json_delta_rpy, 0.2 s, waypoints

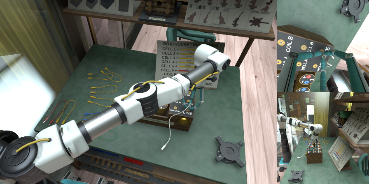R 488 -688 186, -29 6 -95, -93 19 30, 8, tips 0 -11 198, 9 5 199, -9 6 199. Base. Camera -80 -557 992, 60 14 -78, 19 -98 -3

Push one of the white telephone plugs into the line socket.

{"arm": {"position": {"x": -0.1, "y": -0.9, "z": -4.5}, "rotation": {"roll": 0.0, "pitch": 0.1, "yaw": 0.0}, "grip": 0.00, "thumb": {"thumb_x": 0.0, "thumb_y": 0.8, "thumb_z": 0.0}, "index": {"index_x": -15.0, "index_y": -3.0, "index_z": -5.0}, "middle": {"middle_x": 16.0, "middle_y": -5.0, "middle_z": -6.0}}, "base": {"forward": -0.1, "left": 0.1, "turn_left": 0.0}}
